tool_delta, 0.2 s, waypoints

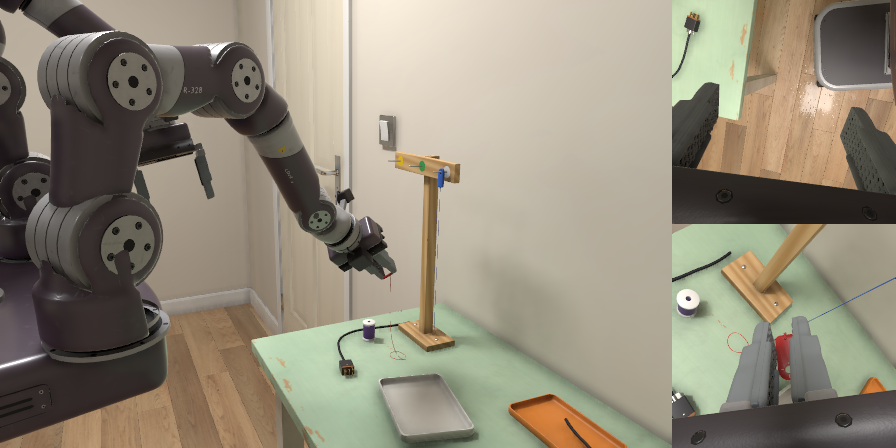R 90 333 958, 58 64 51, 80 -56 -21, 15. L -270 184 893, 27 94 -18, -90 18 -40, 94. Base. Camera 1314, 0 25 97, 100 1 0

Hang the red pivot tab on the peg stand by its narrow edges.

R510505491504502482485 L500500500500500500500 B500500500
